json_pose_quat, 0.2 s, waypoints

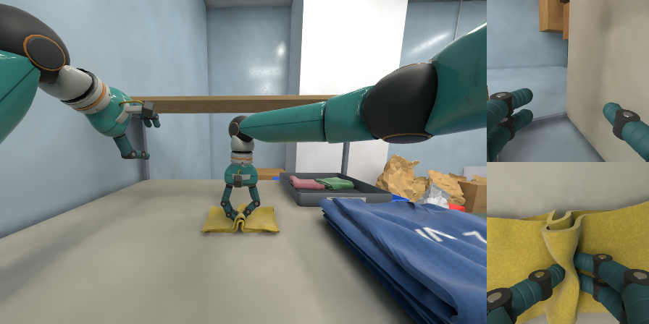R 620 -43 21, 1 3 -100, 14 99 3, 6, tips 0 -11 143, 12 12 145, -12 12 145. L 624 186 233, 89 -12 -43, -43 7 -90, 69, tips 0 44 145, 12 -42 146, -12 -43 146. Base. Head -6 9. Camera 193 -9 235, 98 -10 -15, -10 -99 0
{"right": {"position": [0.620, -0.043, 0.021], "rotation": [0.002, 0.069, 0.997, 0.016], "gripper": 0.006, "thumb": [0.000, -0.011, 0.143], "index": [0.012, 0.012, 0.145], "middle": [-0.012, 0.012, 0.145]}, "left": {"position": [0.624, 0.186, 0.233], "rotation": [0.353, -0.552, 0.642, -0.399], "gripper": 0.069, "thumb": [0.000, 0.044, 0.145], "index": [0.012, -0.042, 0.146], "middle": [-0.012, -0.043, 0.146]}, "base": [0.000, 0.000, 0.000], "head": [-0.101, 0.150]}

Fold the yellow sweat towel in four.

{"right": {"position": [0.619, -0.044, 0.047], "rotation": [0.002, 0.072, 0.997, 0.013], "gripper": 0.000, "thumb": [0.000, -0.002, 0.140], "index": [0.012, 0.004, 0.142], "middle": [-0.012, 0.005, 0.143]}, "left": {"gripper": 0.070, "index": [0.012, -0.043, 0.146]}, "base": [-0.001, 0.000, -0.001]}
